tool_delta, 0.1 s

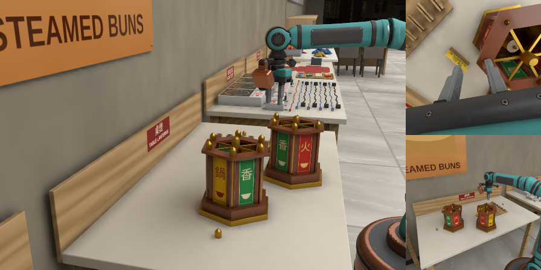R 262 315 1453, 0 100 0, 75 0 -66, 38. Camera 580, 0 29 96, 100 0 0

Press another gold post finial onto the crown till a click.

R542449513500500500499
